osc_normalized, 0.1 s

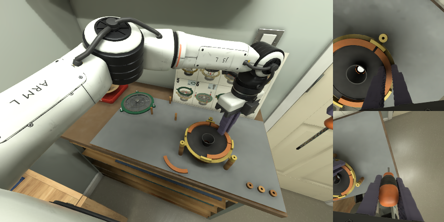R 416 -286 292, 0 0 -100, -48 -88 0, 29. L 475 -108 98, 0 0 -100, 67 -74 0, 14. Base. Head 15 45. Camera 149 21 477, 68 18 -71, 26 -97 0

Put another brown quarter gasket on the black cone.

[0.000, 0.000, 0.000, 0.000, 0.000, 0.000, 0.70, 0.000, 0.000, 0.000, 0.000, 0.000, 0.000, 0.60, 0.000, 0.000, 0.000, 0.000, 0.000]
